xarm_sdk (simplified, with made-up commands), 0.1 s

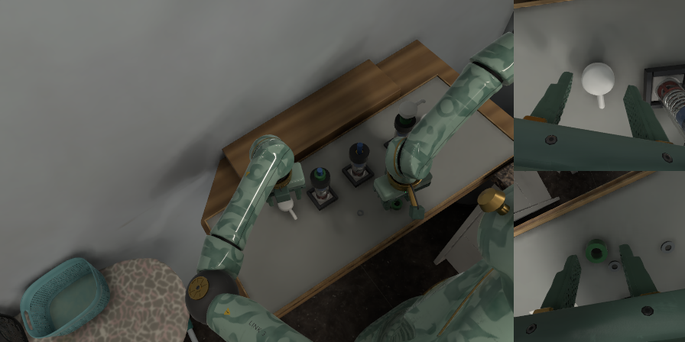R 349 -78 56, 0 0 -100, 18 98 0, 44. L 503 137 71, 0 0 -100, -34 -94 0, 58. Base. Camera 113 248 978, 48 -9 -87, -50 -84 -19
right.set_servo_cartesian([348.8, -78.4, 55.9, 179.9, -0.3, 169.7])
right.set_gripper_position(342)
left.set_servo_cartesian([502.7, 137.4, 70.8, -179.8, 0.1, -20.2])
left.set_gripper_position(450)
base.move(0.0, 0.0, 0.0)

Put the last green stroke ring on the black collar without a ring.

right.set_servo_cartesian([349.3, -81.1, 51.5, 179.9, -0.3, 169.5])
left.set_servo_cartesian([502.8, 137.4, 70.6, -179.8, 0.1, -20.2])
